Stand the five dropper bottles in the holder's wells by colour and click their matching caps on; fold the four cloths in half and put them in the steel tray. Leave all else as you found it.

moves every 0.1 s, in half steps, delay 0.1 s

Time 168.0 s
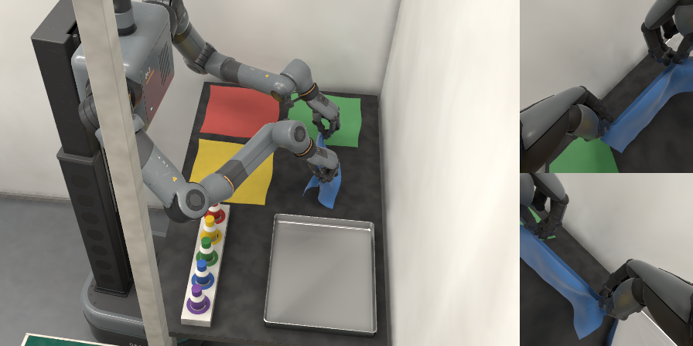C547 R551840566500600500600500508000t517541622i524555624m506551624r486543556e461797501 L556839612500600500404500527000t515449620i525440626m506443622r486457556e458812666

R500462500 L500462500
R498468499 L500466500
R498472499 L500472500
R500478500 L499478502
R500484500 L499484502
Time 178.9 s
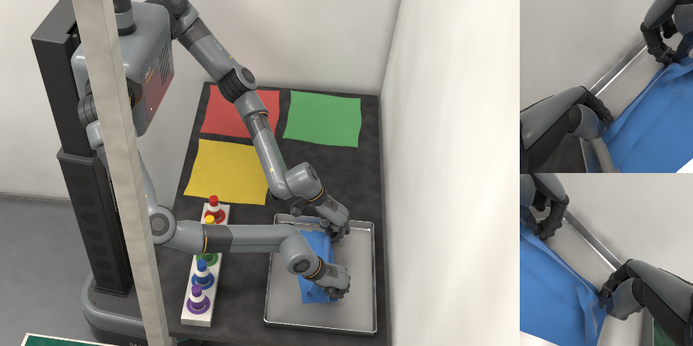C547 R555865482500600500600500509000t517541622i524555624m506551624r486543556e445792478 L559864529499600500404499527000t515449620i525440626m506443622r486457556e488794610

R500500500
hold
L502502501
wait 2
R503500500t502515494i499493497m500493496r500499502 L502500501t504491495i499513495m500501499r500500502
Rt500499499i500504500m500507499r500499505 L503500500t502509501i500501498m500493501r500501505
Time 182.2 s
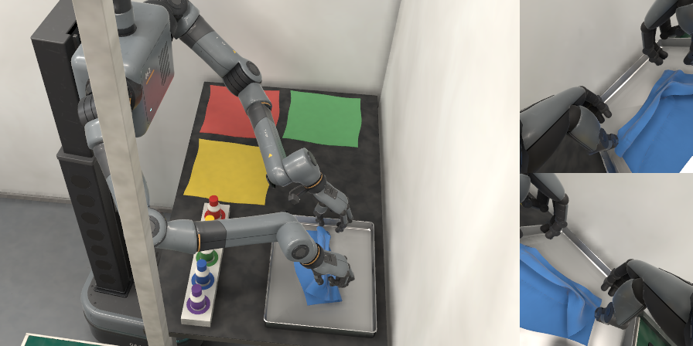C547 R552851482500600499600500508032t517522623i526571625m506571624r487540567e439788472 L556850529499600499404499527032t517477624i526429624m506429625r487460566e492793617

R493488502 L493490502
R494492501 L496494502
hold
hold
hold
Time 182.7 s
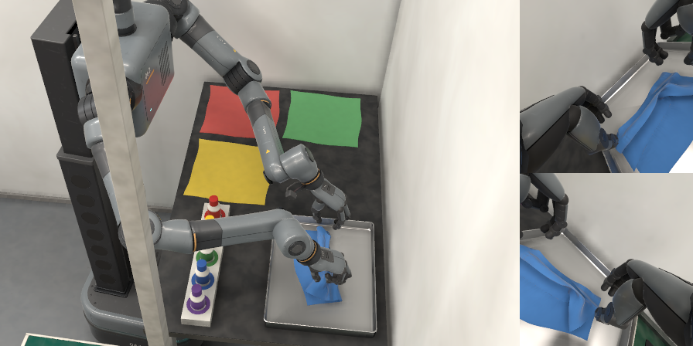C547 R550849482500600499600500508032t517522623i526571625m506571624r487540567e438787471 L555848529499600499404499527032t517477624i526429624m506429625r487460566e492794618

R504502501500498500500t500503500i500497500m500497500 L501502498t500497500i500503501m500503500
R512506502t500505500m500498500 L502504497t500494499i500501500m500502499
R517510501500496500500t500502500i500498500 L505508497501498498500t500498500i500501500m500502500
R522510502500492500500t500504500i500498500m500498500 L508512496501496498500i500502500m500502500
R526512503500492500500t501510498i500494499m500495499r500500497 L509516495500494500500
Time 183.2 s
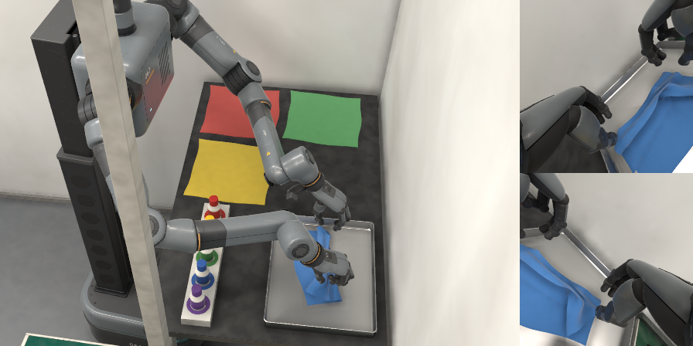C547 R554851482500600500599500512026t517526623i525568625m506569624r487540567e442787473 L556850528500600500403500525027t517474624i526431625m506431624r487460566e492793616

R527516501500492500500t500501500i500499500m500499500r500501500 L511518496500494500500m500501500
R527518501500490500500t500497500i500501500r500500501 L512518494501494498500
R527520501500490500500t499494501 L511518493
R520524503500494500500 L508524496500496500500
R512528502i500501500 L504530498
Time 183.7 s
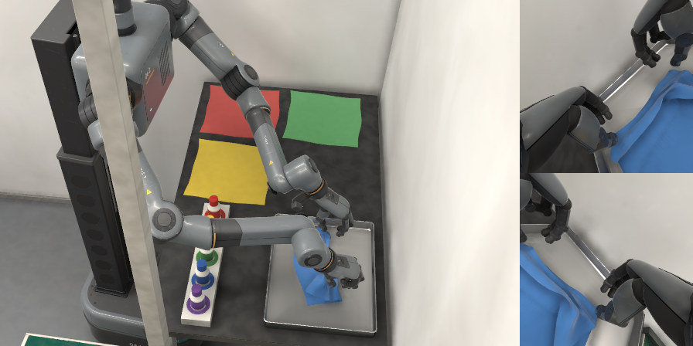C547 R561856483499600500598501520025t517526623i525567624m506567624r487540567e451787478 L559855527500600500402499521026t517475624i525432625m506432624r487460566e490792610

R506528499 L502528501
R503526500 L500524500
R500522500 L500522500
R499518502500498500500 L498518499e501496496
R500514500 L498514499e506492499
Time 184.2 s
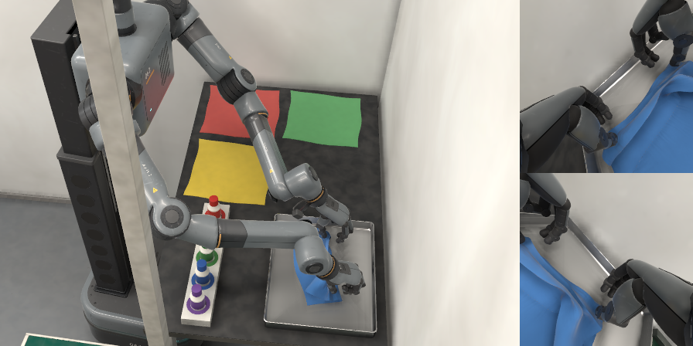C547 R562863483499600500598501520026t517526623i525568625m506568624r487540567e453789482 L559862527500600500402500520026t517475624i525432625m506432624r487460566e489792607

R500508500 L500510503e504494501
Le502496501
hold
R500500500
L500500500
hold
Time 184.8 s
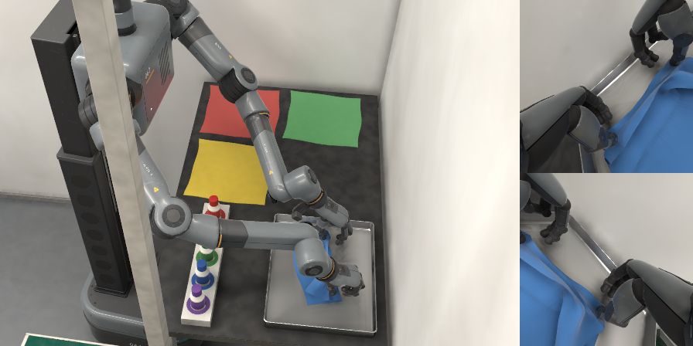C547 R562864483499600500598501520026t517526623i525568625m506568624r487540567e454789482 L559863527500600500402500520026t517475624i525432625m506432624r487460566e489791607

R500502500 L500502500
hold
R499502502 L500502500
R499504502 L500504500
R500504500 L500504500
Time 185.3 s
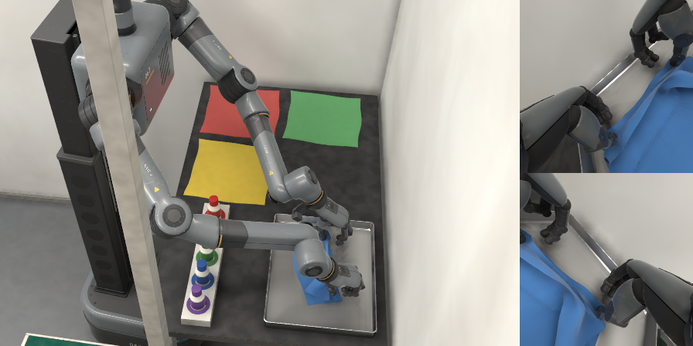C547 R562865483499600500598501520026t517526623i525568625m506568624r487540567e454790483 L559864527500600500402500520026t517475624i525432625m506432624r487460566e489791606

R500504500 L500504500
hold
R500504500 L499502502
R500504500 L499504502
R500504500
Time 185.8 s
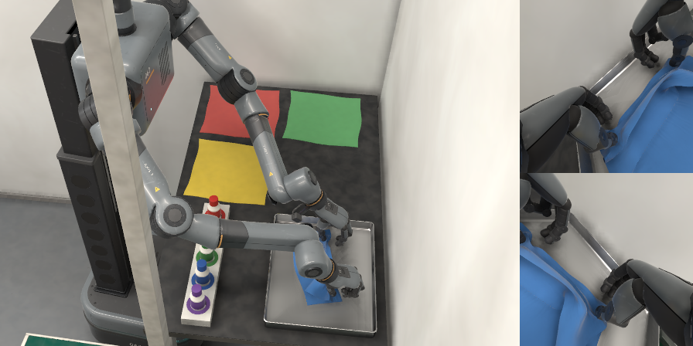C547 R562866483499600500598501520026t516526623i525568625m506568624r487540567e454790483 L559865527500600500402500520025t517474624i525432625m506432624r487460566e489791606

hold
hold
Rt500505500i500496500m500496500 Lt500495500i499506500m500505500
hold
Ri500495500m500496500 Lt500495500i499506500m500505500
Rt501504500i500495500m500496500 Lt500495500i499506500m500505500
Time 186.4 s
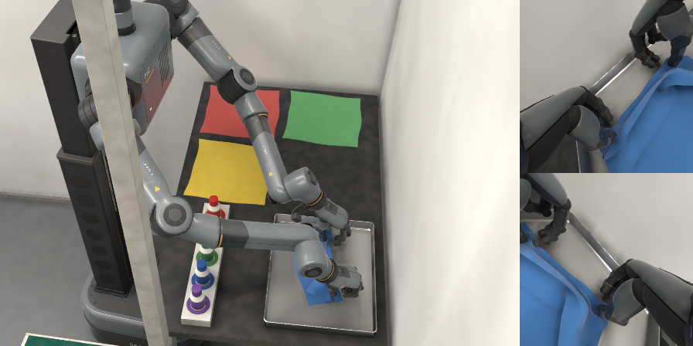C547 R561866483499600500598501520018t516529623i525564625m506564624r487540567e454790483 L559865527500600500402500520016t517470624i525438625m506437624r487460566e489791606

Rt500504500i500495500m500496500 Lt500495500i499506500m500505500
Rt500504500i500495500m500496500 Lt500495500i499507500m500505500
Rt500504500i500495500m500496500 Lt500494500i499507500m500505500
Rt500504500i500495500m500496500 L503504500t500494500i499507500m500505500
Rt500504500i500495500m500496500 L503506500t500493499i499508498m500505500
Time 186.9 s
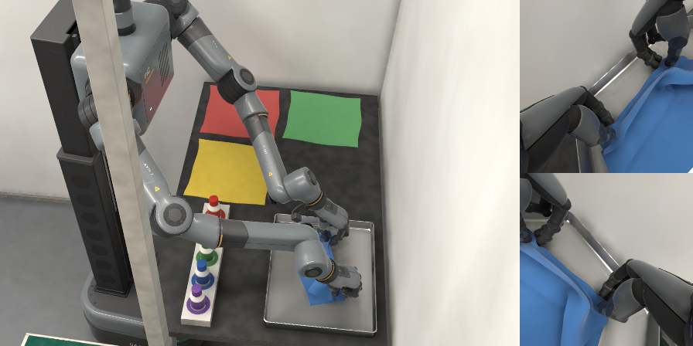C547 R562866483499600500598501520006t516534624i524557625m506558624r487540567e454790483 L559865527500600500402500520003t517465625i524446626m506443625r487460566e489791606

Rt500505500i499495500m500495500 Lt500497499m500506499
Rt500505500i499494500m500495500 Li500503499m500507499
R501506498t500505500i499494499m500495500 Lm500507499
Rt501506500m500495500 Lt500495499i500503499m500503499
R500508500t501507500i500496499m500495500 L499506502t501484495i499508497m500506496r500500499
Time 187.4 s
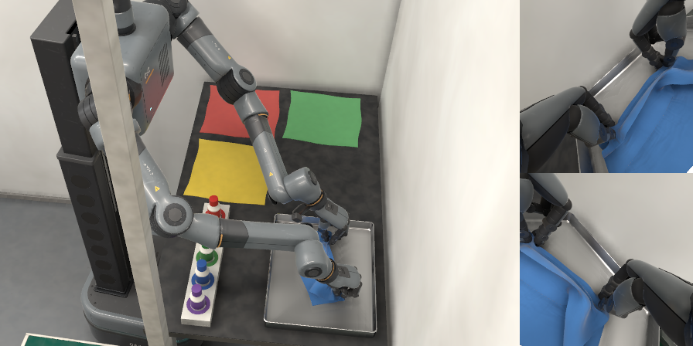C547 R562866483500600500598500520000t516538624i524551625m506551625r487540567e454790483 L559865527500600500402500520001t517467625i524450625m506447626r487460566e489791605

Lt503474491i499513495m500511493r500500497
Rt502514495i499493497m500495497r500500499 Lt504468486i499516492m500514491
Rt503525490i499487495m500490494r500500497 Li499516493r500500497
Rt505531485i499483493m500487492 Lr500500497
R501506498r500500497
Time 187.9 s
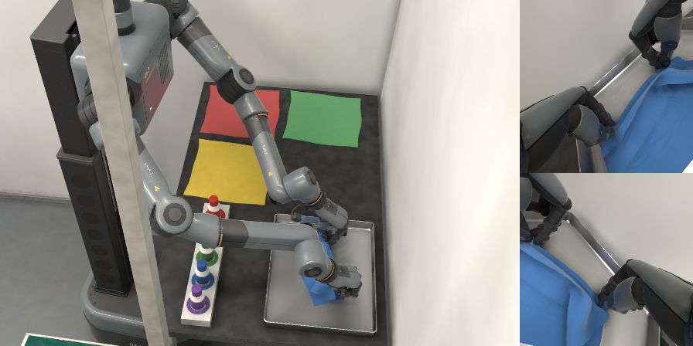C547 R562866483500600500598500520000t516543624i524550625m506547624r487540565e454790483 L559865527500600500402500520000t515464624i524450625m506450624r487460562e489791606

R501506498r500500497 L502508501t505470487m500511494r500500497
Rr500500497 L502508501r500500497
R500508497t505528487r500500497
Rr500500497 Lr500499498
Lr500499498
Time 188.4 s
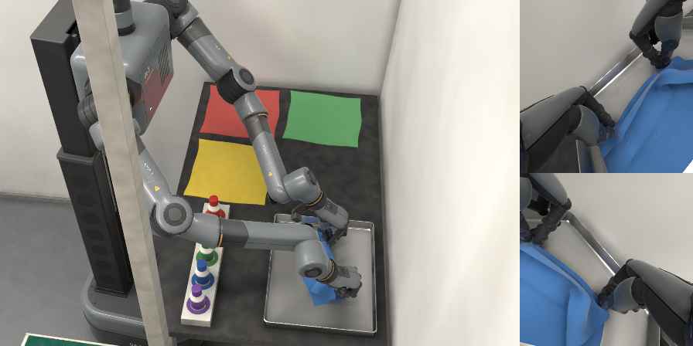C547 R562866483500600500598500520000t516543624i524550625m506547624r487540560e455790483 L559865527500600500402500520000t515464624i524450625m506450624r487459559e489791606

Rr500501497
Lr500499499
hold
Rr500501499 Lr500499499
hold
Rr500502499
hold
R500506500 L502504501
R500502500 L502502501
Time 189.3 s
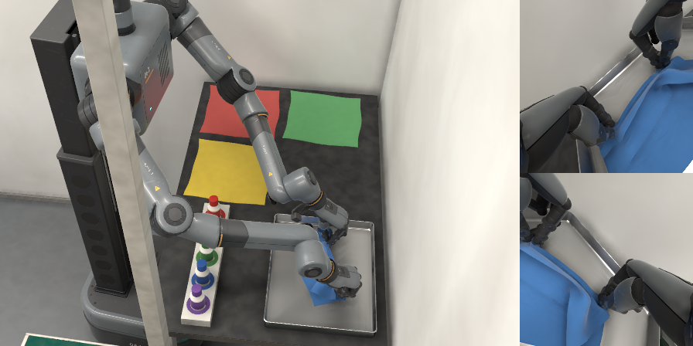C547 R562866483500600500598500520000t516543624i524550625m506547623r486543556e454790483 L559865527500600500402500520000t515464624i524450625m506450624r486458556e489791606

R500498497 L502498501e509494507
R500492497 L502492501e514490511
R500486500 L502486501e513492510
R500482503 L500480500
R499480502 L497480500
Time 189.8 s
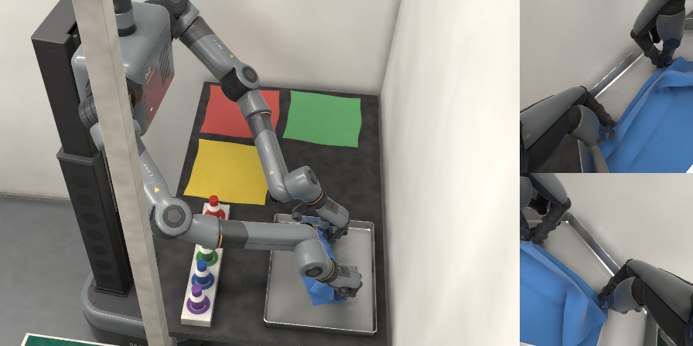C547 R562864483499600500598501520000t516543624i524550625m506547623r486543556e454790482 L559863527500600500402500520000t515464624i524450625m506450624r486458556e491790608

R500478500 L498478499
R500476500 L502478501
R500476500t501499500i500502500m500505501r500499503 L500478500
R500480500r500498506 L499480502
R500484500m500504501r500498507 L500482500
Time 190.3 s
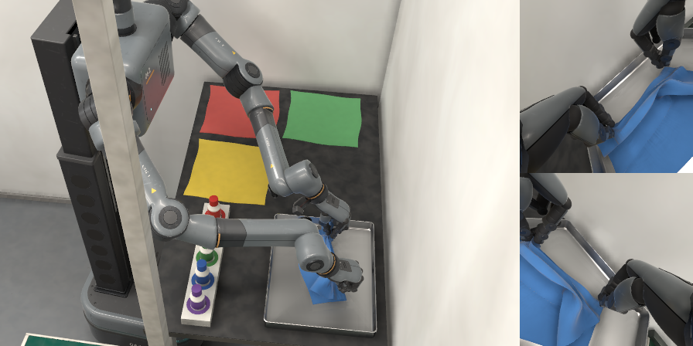C547 R562858483499600500598501520000t516542624i524552625m506549624r486543558e452788479 L559857527500600500402500520000t515464624i524450625m506450624r486458556e493789611

R500488500t501503499i500498499m500501500r500498506 L500490500
Rt500502499i500498499r500499503 L500496500
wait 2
Rt500503499
Rr500500499
hold
Rr500501498
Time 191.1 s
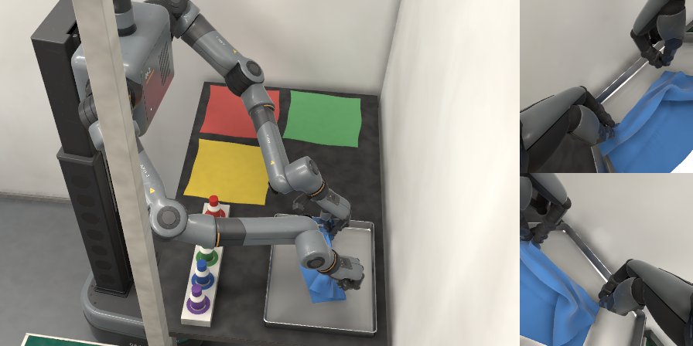C547 R562856483499600500598501520000t516542623i524553625m506550624r487541563e452787479 L559855527500600500402500520000t515464624i524450625m506450624r486458556e494789611

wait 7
Rt500502498
hold
hold
R496500502500502500500t500501500i500501500m500502501
R490502503500504500500t500494501i501507501m500509502r500499502
R486504502500504500500t500485501i501513501m500512501r500499504
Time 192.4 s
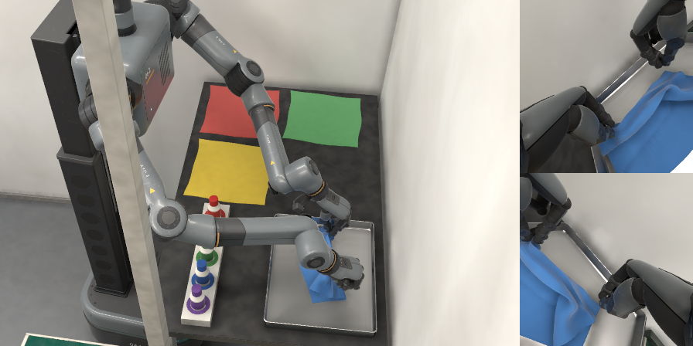C547 R561856483499600500598501519000t516542623i524553625m506551624r487541562e451788478 L559855527500600500402500520000t515464624i524450625m506450624r486458556e494789611

R483506502501504498500t500481500i501514500m500515500r500499504
R486508502500506497500t500487500i501512500m500513500
R486512502500506500500m500508500
R490514503i500503500
R496516502
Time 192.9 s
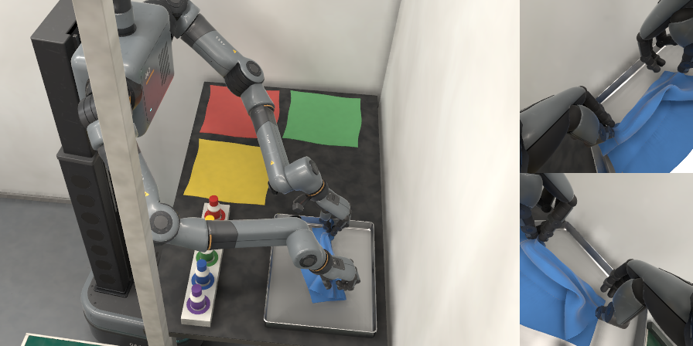C547 R557858483500600500599500515029t516524623i526570625m506569625r487540566e446790477 L559855527500600500402500520000t515464624i524450625m506450624r486458556e494789611

R499518502
R500516500t501501501i500499500
R500516500
R500512500t501501500
R500510500
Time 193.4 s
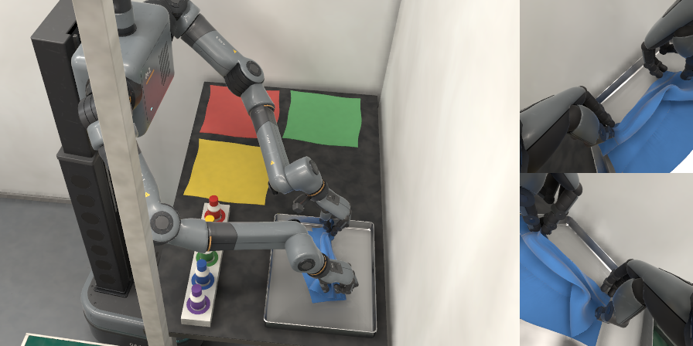C547 R557863484500600500599500515028t517524624i526569625m506569625r487540567e447791479 L559855527500600500402500520000t515464624i524450625m506450624r486458556e494789611

R499508502
hold
hold
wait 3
R501498498
hold
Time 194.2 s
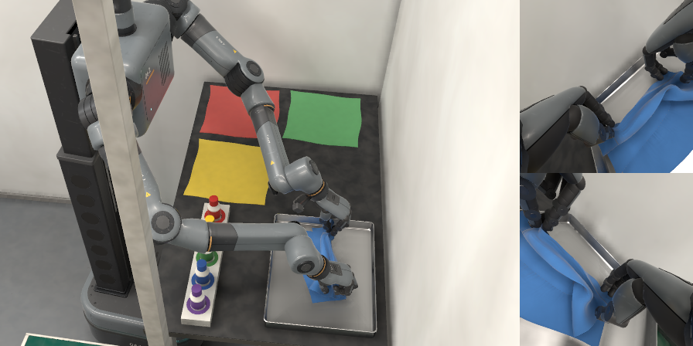C547 R557864484500600500599500515028t517525624i526569625m506569625r487540567e447792479 L559855527500600500402500520000t515464624i524450625m506450624r486458556e494789611

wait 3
R499502502
R499504502
R500506500
R500506500
R500504500
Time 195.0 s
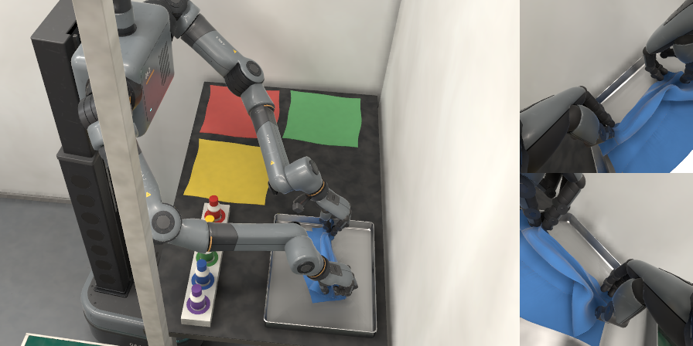C547 R557865484500600500599500515028t517525624i525569625m506570625r487540567e448792480 L559855527500600500402500520000t515464624i524450625m506450624r486458556e494789611

R500504500
R500504500
R499504502
R499506502i500500499
hold
Rm500499500
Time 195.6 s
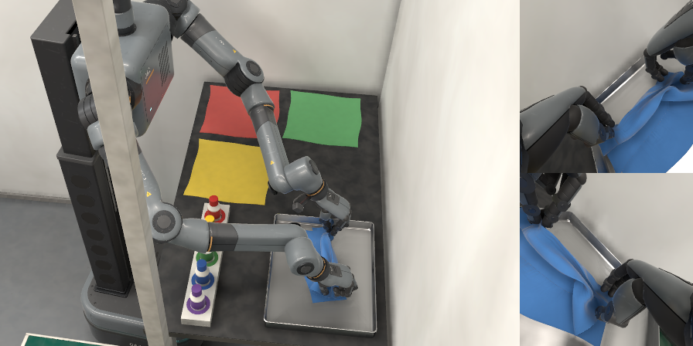C547 R557866484500600500599500515027t517525623i526569624m506569624r487540567e448792480 L559855527500600500402500520000t515464624i524450625m506450624r486458556e494789611

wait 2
Rt500504500i500497500m500495500
hold
R500506500t500505500i500497500m500495500
Rt500504500i500497500m500495500
Rt500504500i500497500m500495500
Rt500504500i500497500m500495500
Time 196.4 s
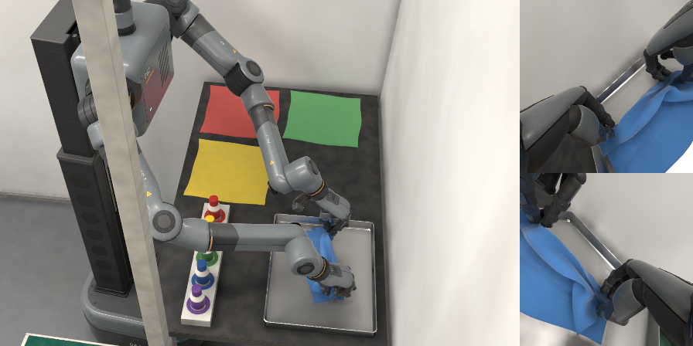C547 R557866484500600500599500515017t517529623i525565624m506562624r487540567e448792480 L559855527500600500402500520000t515464624i524450625m506450624r486458556e494789611

Rt500504500i500497500m500495500
Rt500504500i500497500m500495500
R500508500t500504500i500497500m500495500
Rt500505500i500496500m500495500
Rt500505500i500496500m500495500
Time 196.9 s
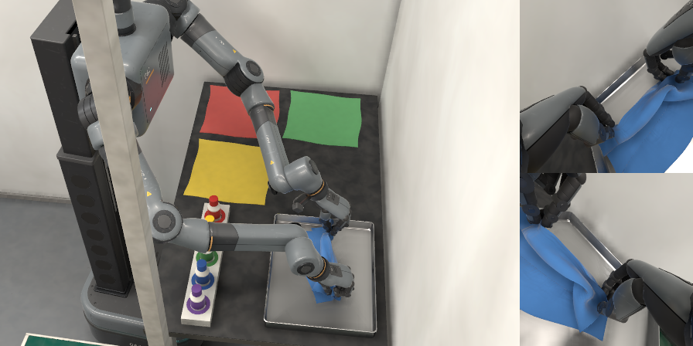C547 R557866484500600500599500515007t516534624i525560624m506555625r487540567e448792480 L559855527500600500402500520000t515464624i524450625m506450624r486458556e494789611

Rt500506500i500496501m500494500
R497508500t501501499i500495500m500496499
Ri499494500m500499499
Ri499492499
Ri499493499
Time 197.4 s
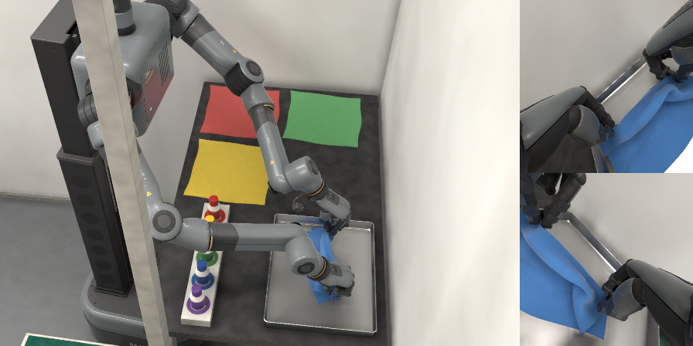C547 R557866484500600500599500515005t517533624i524555625m506553625r487540567e448792480 L559855527500600500402500520000t515464624i524450625m506450624r486458556e494789611

Ri500496499m500498499
Rt501514496i500494497m500494497r500500499
Rt503524492i499490495m500489494r500500497
R498506499t504530488i499486493m500486492
Ri499487494m500487493r500500497
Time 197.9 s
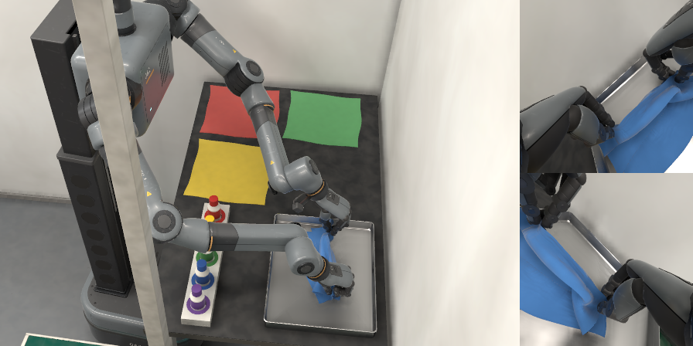C547 R557866484500600500599500515001t516534623i524552625m506552624r487540565e448792480 L559855527500600500402500520000t515464624i524450625m506450624r486458556e494789611

R498508499r500500497
Rr500500497
Ri499487494r500500497
Rr500500497
Rm500486493
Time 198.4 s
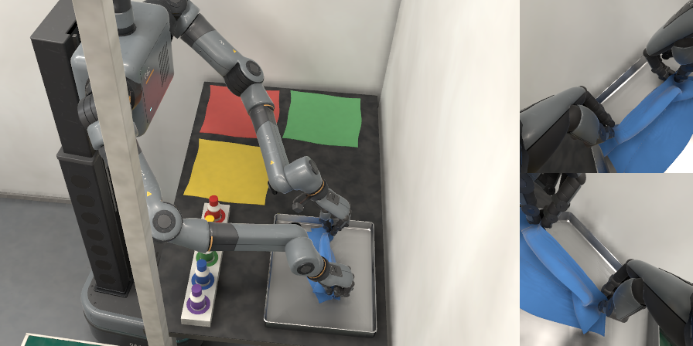C547 R557866484500600500599500515001t516535623i524551624m506552624r487540560e448792480 L559855527500600500402500520000t515464624i524450625m506450624r486458556e494789611

Rr500501498
hold
Rr500501499
Rr500501499
Rr500501499
R497508500r500501499
Rr500501499
R500500500500500500500
hold
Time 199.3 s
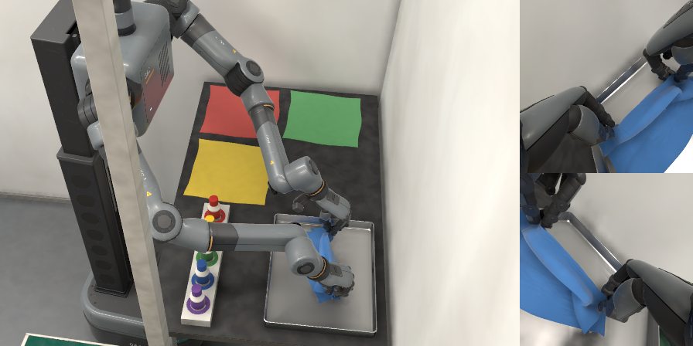C547 R557866484500600500599500515001t516535623i524551624m506552625r486543556e448792480 L559855527500600500402500520000t515464624i524450625m506450624r486458556e494789611

R497498500
R497492500i499487494
R500488500
R500482500
R500480500
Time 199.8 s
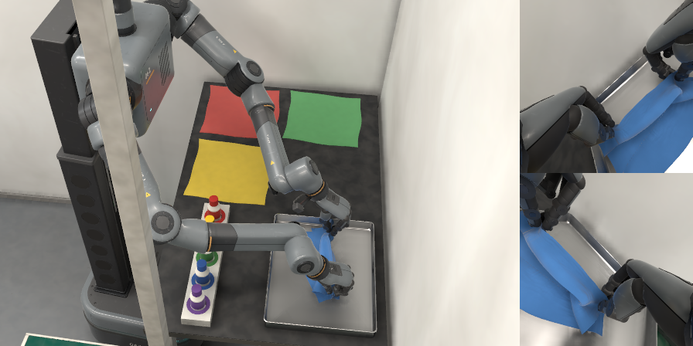C547 R557864484500600500599500515000t516535623i524551624m506552625r486543556e447792479 L559855527500600500402500520000t515464624i524450625m506450624r486458556e494789611

R500478500m500486492
R500478500
R499478502
R500480500
R500482500
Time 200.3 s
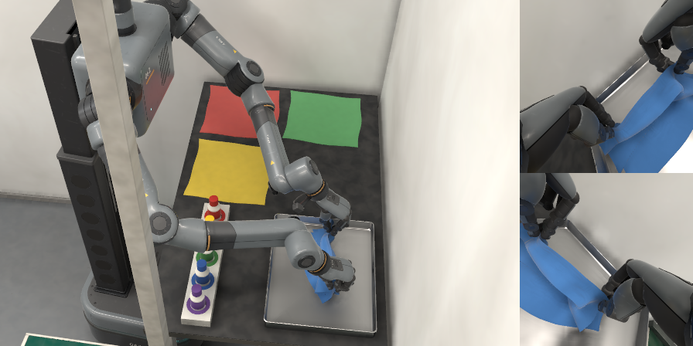C547 R557858484500600500599500515000t516535623i524551624m506552625r486543556e446790477 L559855527500600500402500520000t515464624i524450625m506450624r486458556e494789611

R500488500
hold
R500498500
hold
hold
R502494501 L500494500500500497500
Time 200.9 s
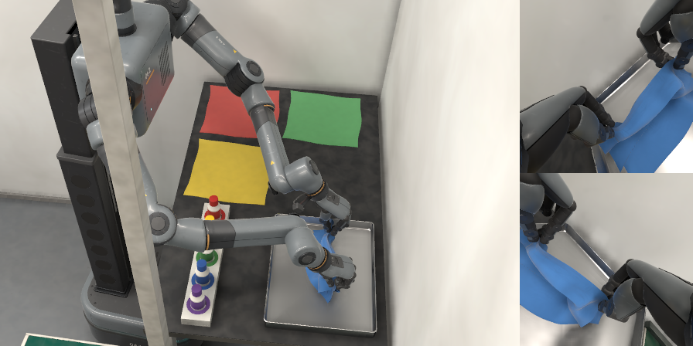C547 R557856484500600500599500515000t516535623i524551624m506552625r486543556e446789476 L559855527500600500402500520000t515464624i524450625m506450624r486458556e494789611

R502486501500500497500 L500486500
R503478500499500494500 L502480501499500494500
R503474500499500494500 L504472501501500493500
R504466501499500492500 L507466501501500493500
R507460501500500490500 L508460499500500490500
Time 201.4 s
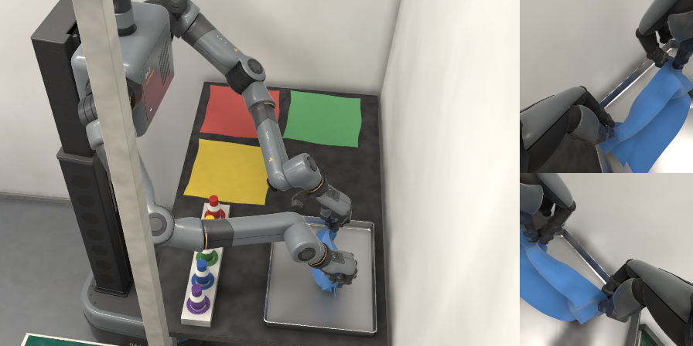C547 R558851484504600500599496515000t516535623i524551624m506552625r486543556e444789475 L560849527504600500402504520000t515464624i524450625m506450624r486458556e495788613

R511460499500500487500 L511460499498500486500
R514460498498502483500 L514460498497502482500
R516462500498502480500i499487494 L518464499498502480500
R518462499497502478500 L521466499499502479500
R518466499497502478500 L523466500499502479500
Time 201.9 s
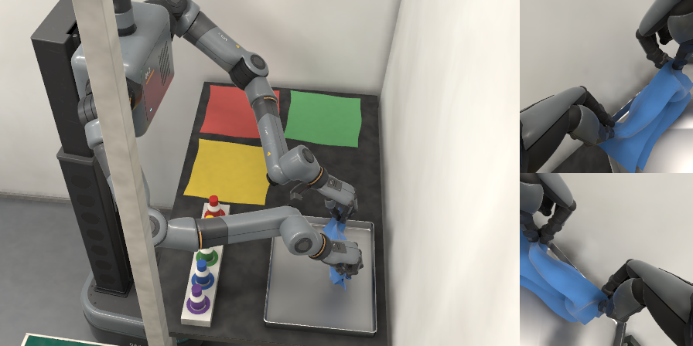C547 R563838483522598498597479514000t516535623i524551624m506552625r486543556e440789474 L565838526522598498405522521000t515464624i524450625m506450624r486458556e497786617

R518468499499502479500 L521468499498502480500e510490510
R516472500499502482500 L518472499498502480500e509490507
R516474500498502483500 L516476500498502483500
R513478500498500486500t504528489 L513480500498502486500
R508484499499500489500 L511484499499500489500
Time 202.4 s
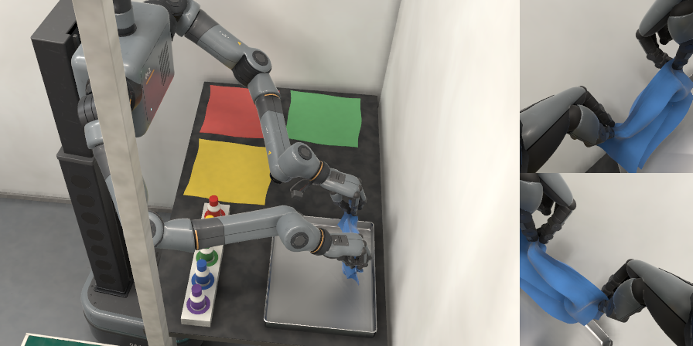C547 R568831483538592496592463513000t516535623i524551624m506552625r486543556e439792475 L571830526538592496410538523000t515464624i524450625m506450624r486458556e499785618

R506488499499500492500 L508488499499500492500
R504492501499502494500i499486494 L506492499499502494500
R503494500 L502496501
R502498501m500485491
hold
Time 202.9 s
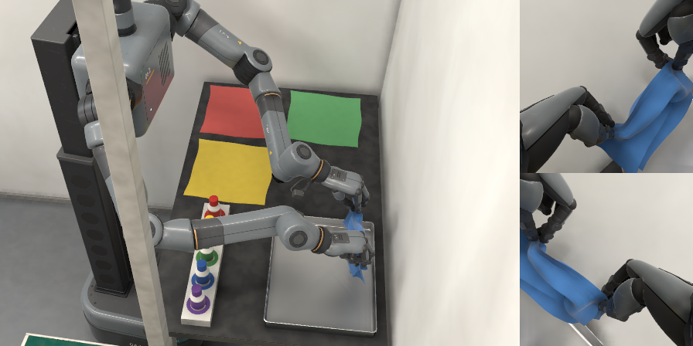C547 R569829483542591495590459512000t516535624i524551624m506552625r486543556e438794476 L572828526542591495412542523000t515464624i524450625m506450624r486458556e499784619

L500500500
hold
hold
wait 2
R496498505 L496494505
R494494511501498498500 L493490509
